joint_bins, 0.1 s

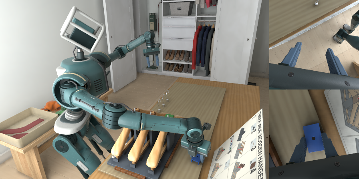R joints 87 39 -101 48 -66 68 -58, 631 -327 26, 16 30 -94, 87 -49 0, 35. L joints 81 78 -53 103 104 -106 149, 402 386 233, 13 -22 -97, -87 -50 0, 58. Torso joints 346. Base. Camera 493 -1076 678, -15 91 -40, 99 14 -6

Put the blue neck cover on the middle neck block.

128 128 128 128 128 128 128 1 128 128 128 128 128 128 128 135 128 128 128 128
